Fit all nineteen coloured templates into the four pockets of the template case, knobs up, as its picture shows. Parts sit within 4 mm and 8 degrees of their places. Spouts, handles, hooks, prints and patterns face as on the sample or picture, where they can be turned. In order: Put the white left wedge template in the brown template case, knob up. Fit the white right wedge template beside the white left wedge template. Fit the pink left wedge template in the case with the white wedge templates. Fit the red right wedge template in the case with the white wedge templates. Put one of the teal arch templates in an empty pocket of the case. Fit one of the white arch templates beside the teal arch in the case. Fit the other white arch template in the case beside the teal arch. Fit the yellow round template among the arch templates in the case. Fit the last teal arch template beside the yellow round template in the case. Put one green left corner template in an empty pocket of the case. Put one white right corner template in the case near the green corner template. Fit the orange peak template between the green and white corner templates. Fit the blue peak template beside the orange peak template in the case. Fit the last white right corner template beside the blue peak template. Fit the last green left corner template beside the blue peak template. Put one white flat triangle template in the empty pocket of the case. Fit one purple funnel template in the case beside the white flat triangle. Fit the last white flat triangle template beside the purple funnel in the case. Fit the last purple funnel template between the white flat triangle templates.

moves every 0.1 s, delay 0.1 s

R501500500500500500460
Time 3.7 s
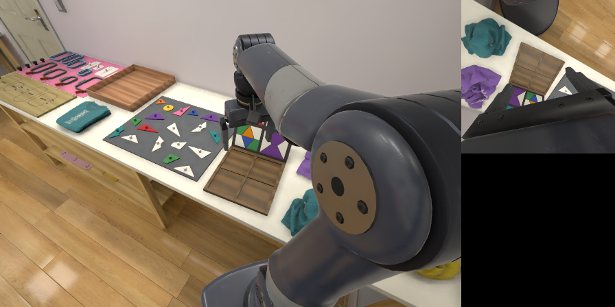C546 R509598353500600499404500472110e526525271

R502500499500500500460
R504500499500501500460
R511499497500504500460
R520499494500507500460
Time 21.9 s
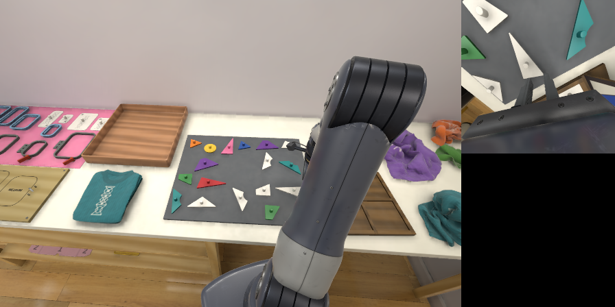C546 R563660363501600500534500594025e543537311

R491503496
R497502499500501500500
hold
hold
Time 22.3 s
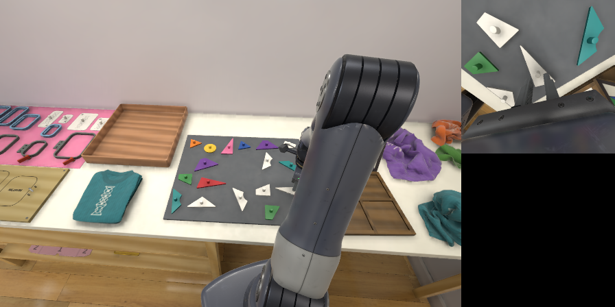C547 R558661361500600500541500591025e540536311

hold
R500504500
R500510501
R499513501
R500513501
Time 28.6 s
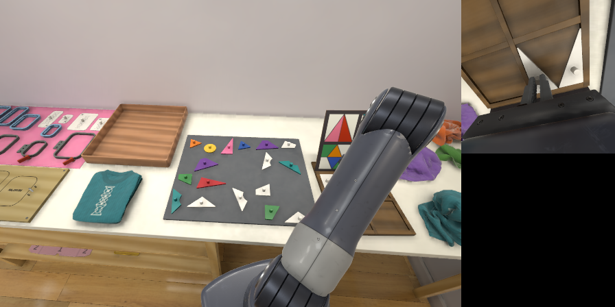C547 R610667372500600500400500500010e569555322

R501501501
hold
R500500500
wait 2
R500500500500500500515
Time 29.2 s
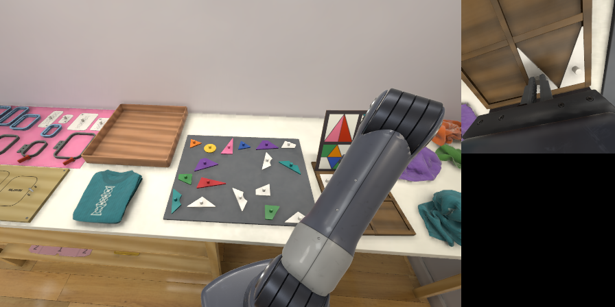C546 R610668372499600500400499500010e569555322

hold
hold
hold
R500497499
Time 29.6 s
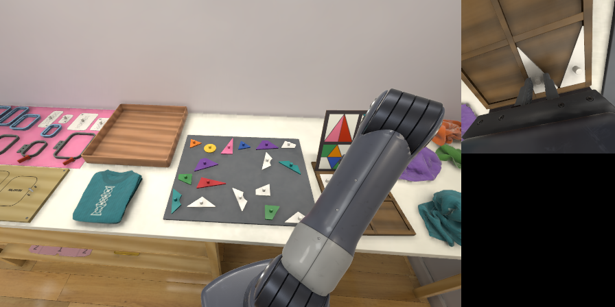C547 R610668372499600500400499500025e569555322

R500493499
R497488500
R492483501
R482483502
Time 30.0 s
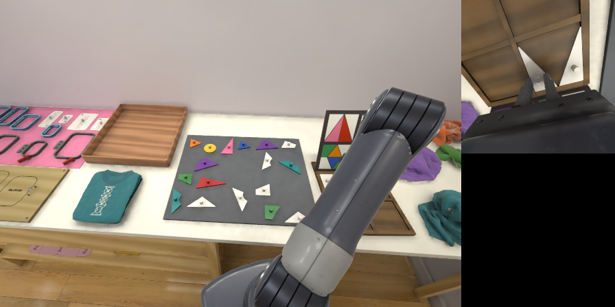C547 R610665372499600500400499500025e568554321

R469486504
R459492507
R453496509
R449499511500501500500
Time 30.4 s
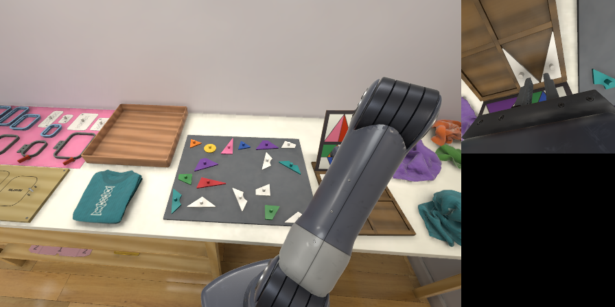C547 R596659375500600500400500500025e558547320

R448500512
R449500512
R450500513
R451500515
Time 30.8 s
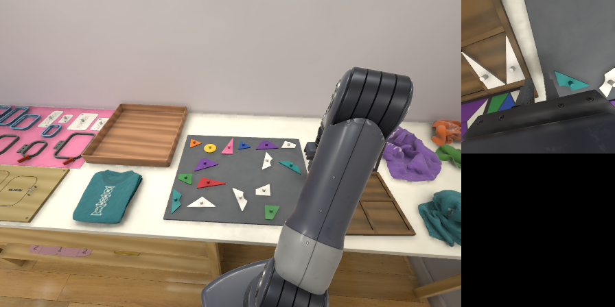C547 R576659380500600499400500501025e549545321

R450501516
R450501517
R452500518
R452500520
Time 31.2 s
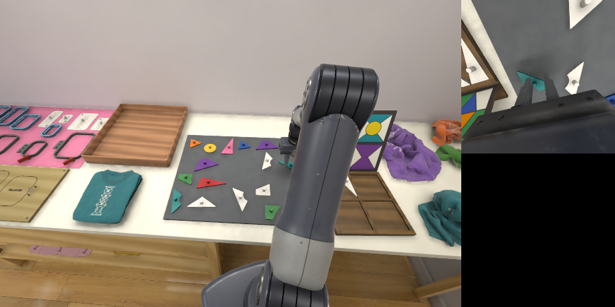C547 R554660387500600499400500501025e539545325

R452501521501500501500
R454501521
R454500522
R454501523
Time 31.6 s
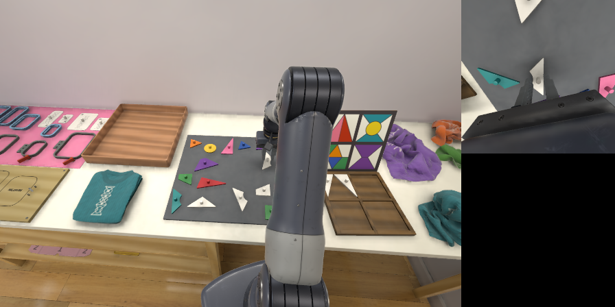C547 R533660396500600500400500501025e529548330

R454501524500501500500
R455500526
R457500526
R460500525501500501500
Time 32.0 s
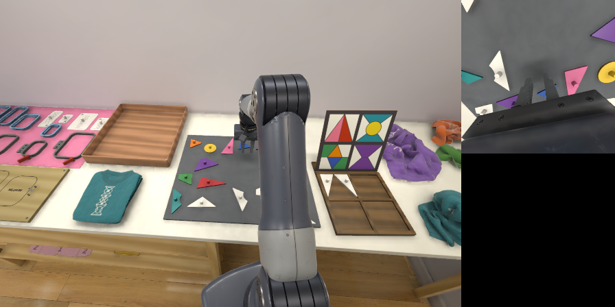C547 R512661407501600499400501502025e519555337

R465500522
R475500516
R485500510
R493500505
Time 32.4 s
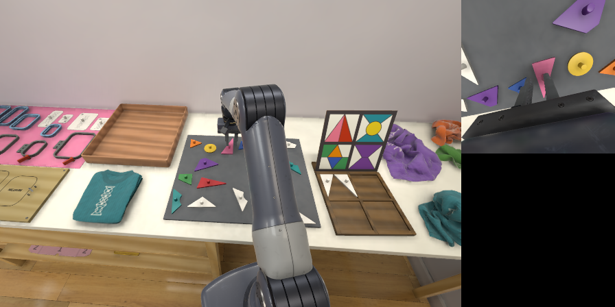C547 R497661417500600500400500502025e512564343

hold
hold
hold
R500503500
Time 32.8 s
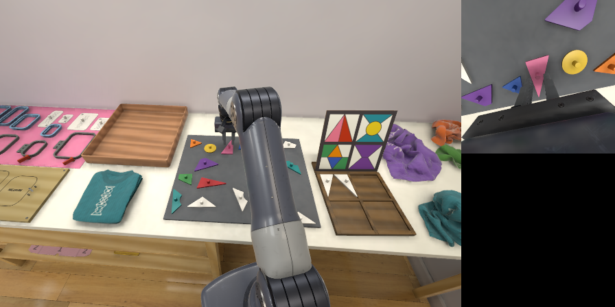C547 R495661418500600500400500502025e511565343

R500509500
R501513500
R501514500
R501510500
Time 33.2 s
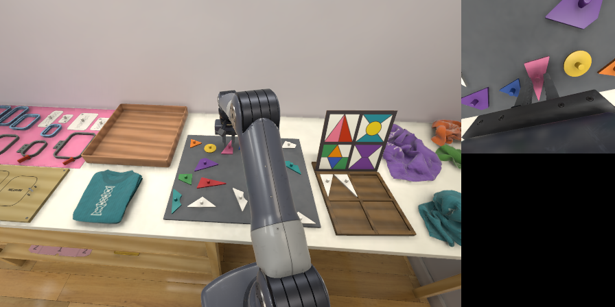C547 R495667418500600500400500502025e511568345

hold
hold
hold
R500499499500500500475
hold
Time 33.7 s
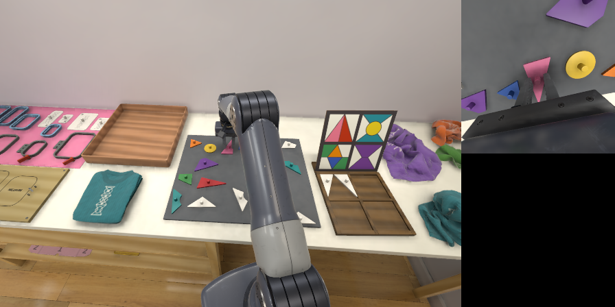C547 R495668418500600500400500502025e511568345

hold
hold
hold
hold
R501497499
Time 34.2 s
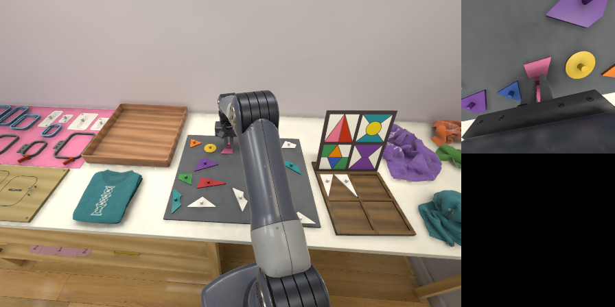C547 R495668418500600500400500502010e511568345

R501492499
R503485497
R505480494
R512480487
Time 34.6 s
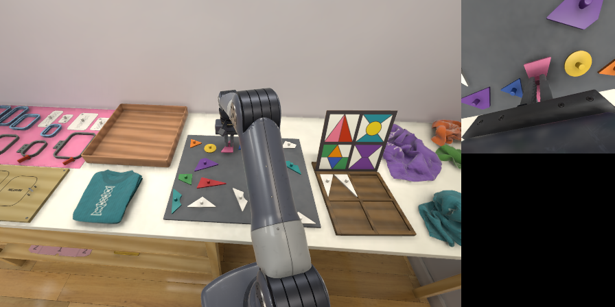C547 R496663418500600500400500502010e511566344

R520484477
R528489470
R533495466
R537499465
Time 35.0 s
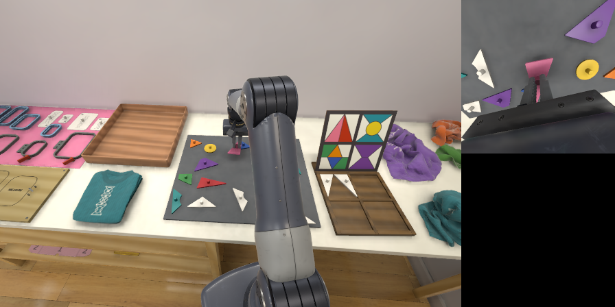C547 R506657407500600500400500502010e516556337

R538499466
R539499467
R541499467
R542500470
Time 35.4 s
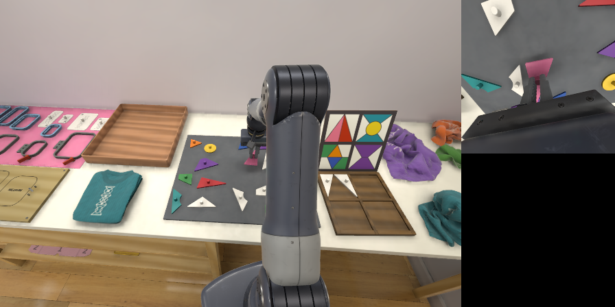C547 R525657391499600500400499502010e526544325

R543500471
R544499473
R545499474
R545500476499499499500
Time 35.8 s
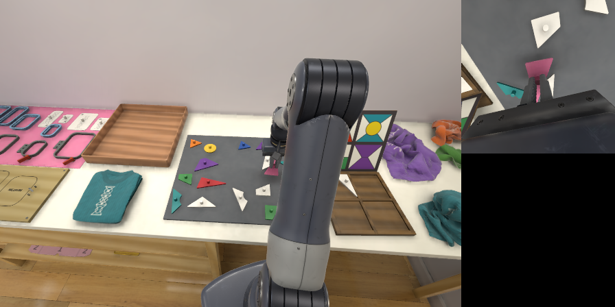C547 R542657381499600500400499502010e532541320

R547500478
R546499480
R547499481
R549500483
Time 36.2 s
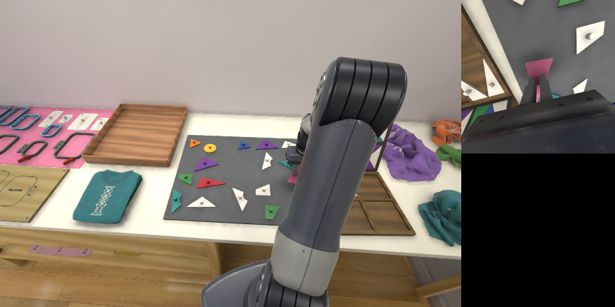C547 R562657371500600500400500501010e541539315

R549500486
R549499487
R548500488
R542502491
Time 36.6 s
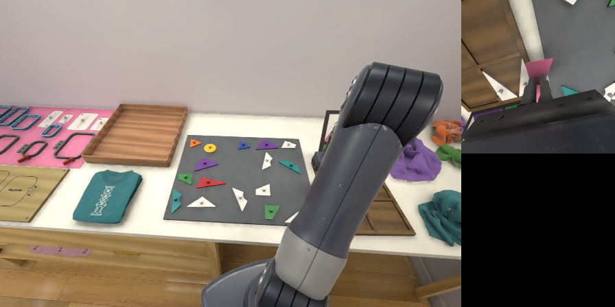C547 R586658365499600500400499501010e553541313

R533505494
R521509497
R510513498
R503513499
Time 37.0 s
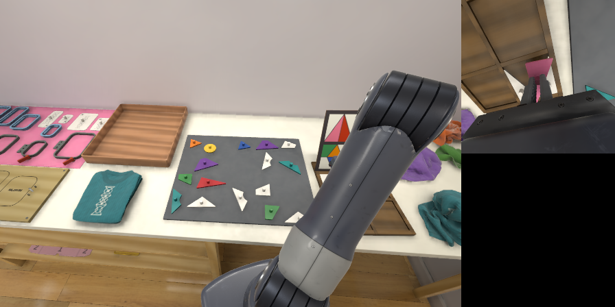C547 R596661363500600500400500501010e559544314

R500511500
R500507500
hold
R499500499
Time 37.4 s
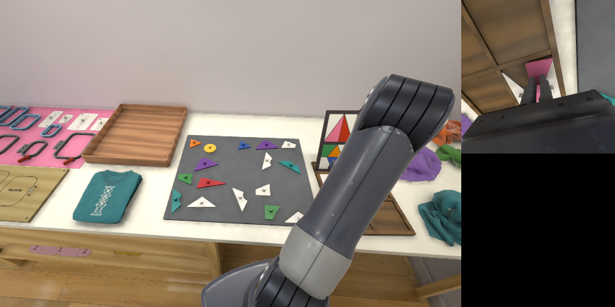C547 R597665363500600500400500501010e561546316

hold
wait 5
R500500500500498500500
R500500500500495500500
R500500500500494500500
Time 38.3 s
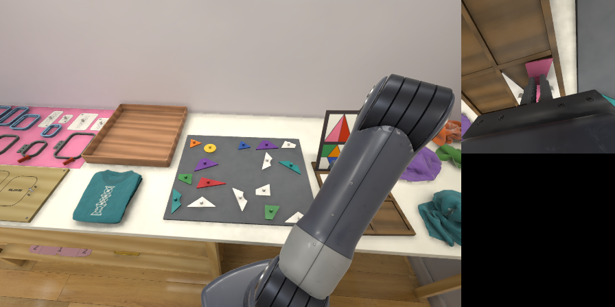C547 R597665363500600500400500499010e561546316

R500500500500494500500
R499500500500495500500
R499501500
R500502500
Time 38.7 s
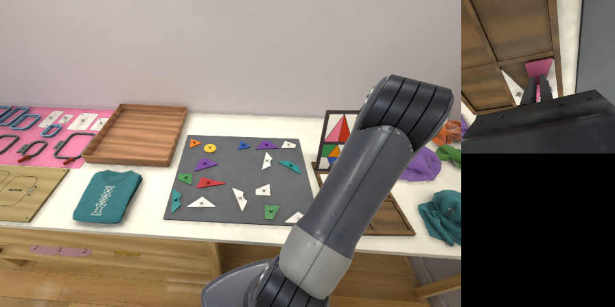C547 R597666363500600500400500491010e561546316

R500503500
R499503499
R497503499
R497502499
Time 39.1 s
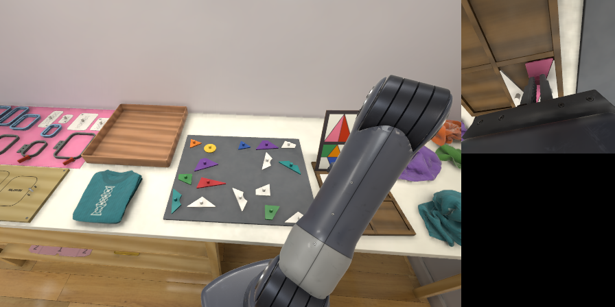C547 R596667363500600500400500491010e561547317

R498501499
R500501499
hold
hold
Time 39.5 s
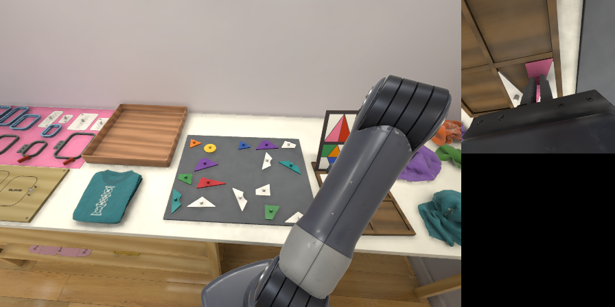C546 R596668363500600500400500491010e561547317

R500500500500500500515
hold
hold
R499500499
